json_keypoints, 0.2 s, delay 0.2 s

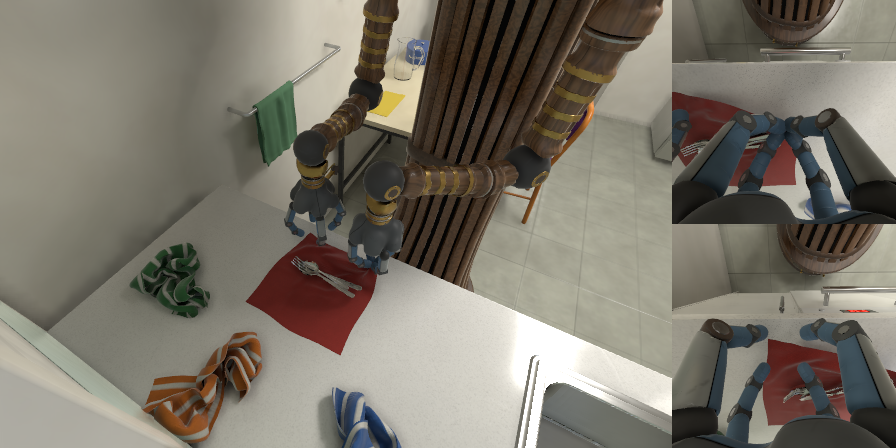R 455 -192 950, 0 0 -100, 60 80 0, 69, tips 0 -44 179, 44 0 179, 0 45 179, -45 0 179. L 470 13 971, 0 0 -100, -80 60 0, 3, tips 0 13 174, 9 1 172, 1 -10 172, -10 3 172. Camera 936 250 1701, -53 -40 -75, -61 79 0
{"right": {"points": [454.8, -192.2, 1070.3, 428.0, -227.3, 950.0, 482.1, -156.0, 950.5], "thumb": [0.0, -44.5, 179.0], "index": [44.2, -0.3, 179.1], "middle": [0.2, 44.6, 178.8], "ring": [-44.7, -0.2, 178.9]}, "left": {"points": [470.4, 12.3, 1090.6, 461.0, 19.6, 970.6, 479.5, 5.6, 970.6], "thumb": [0.0, 12.9, 173.7], "index": [9.4, 1.0, 171.7], "middle": [1.0, -9.9, 172.2], "ring": [-10.1, 2.8, 172.3]}}

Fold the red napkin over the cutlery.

{"right": {"points": [452.1, -201.0, 1058.5, 425.0, -236.4, 938.3, 479.5, -164.6, 938.7], "thumb": [0.0, -45.1, 179.3], "index": [44.3, -0.2, 179.0], "middle": [0.1, 44.8, 179.4], "ring": [-44.3, 0.0, 179.1]}, "left": {"points": [470.5, 12.3, 1090.5, 462.4, 18.7, 970.5, 478.4, 6.6, 970.5], "thumb": [0.0, -1.0, 164.5], "index": [-10.6, 0.0, 157.6], "middle": [-0.1, 10.9, 157.9], "ring": [10.9, -0.1, 157.2]}}
